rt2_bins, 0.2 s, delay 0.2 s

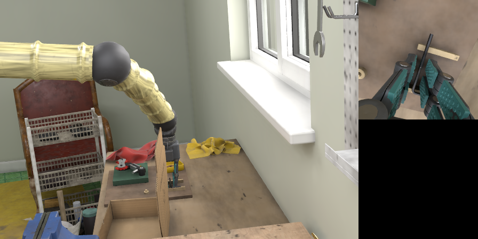R 822 -220 33, -1 -1 -100, 87 -48 0, 18. Base. Camera -84 -1774 720, 51 82 -25, 83 -54 -9

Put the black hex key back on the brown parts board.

0 127 128 138 128 128 128 123 128 128 128
